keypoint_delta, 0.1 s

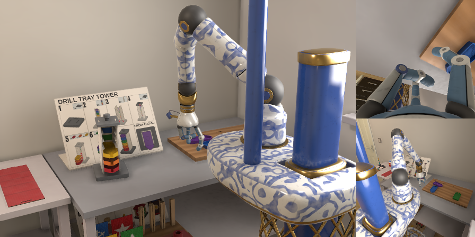R 32 613 1613, 1 100 4, 89 -3 46, 66, tips 0 28 103, 41 24 147, -41 24 147. Base. Camera 688, 0 29 96, 100 2 0

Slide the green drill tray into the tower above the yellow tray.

R529501534503501508506500479t500500499i500500500m500500500 B500500500
